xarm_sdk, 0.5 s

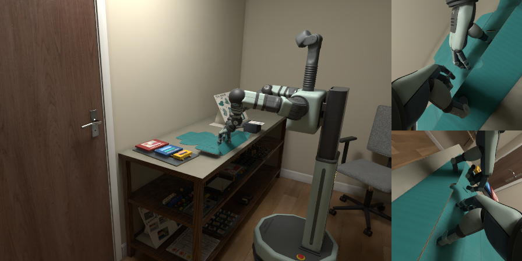R 547 3 792, 2 2 -100, 18 98 2, 81, tips 12 -8 104, 17 83 106, 2 89 104, -10 90 102. L 511 94 819, 0 -1 -100, -98 18 0, 31, tips 12 -9 91, 13 -70 92, 5 -36 63, -8 -34 55. Base. Camera -232 1632 1413, 51 -81 -29, -84 -54 2
right.set_servo_cartesian([547.1, 3.4, 792.5, 178.7, 1.0, 169.5])
right.set_gripper_position(850)
right.move_thumb(11.9, -8.5, 103.8)
right.move_index(17.3, 83.2, 106.1)
right.move_middle(2.5, 89.0, 104.3)
right.move_ring(-10.4, 90.2, 102.2)
left.set_servo_cartesian([510.6, 94.3, 819.1, 180.0, -0.6, -100.4])
left.set_gripper_position(332)
left.move_thumb(11.7, -9.0, 90.8)
left.move_index(12.9, -69.7, 91.9)
left.move_middle(5.1, -36.3, 62.5)
left.move_ring(-8.4, -33.8, 55.5)
base.move(0.0, 0.0, 0.0)

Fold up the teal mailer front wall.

right.set_servo_cartesian([543.1, 1.2, 777.7, 179.7, 0.1, 169.7])
right.set_gripper_position(846)
right.move_thumb(12.5, -7.9, 103.8)
right.move_index(17.3, 87.9, 104.9)
right.move_middle(3.5, 88.9, 105.4)
right.move_ring(-10.4, 90.3, 102.2)
left.set_servo_cartesian([518.6, 96.6, 825.1, 181.9, -0.9, -100.8])
left.set_gripper_position(315)
left.move_thumb(11.9, -10.0, 90.8)
left.move_index(12.4, -70.0, 92.1)
left.move_middle(5.1, -36.4, 62.6)
left.move_ring(-8.4, -33.7, 55.9)
base.move(-0.3, 0.0, 0.0)
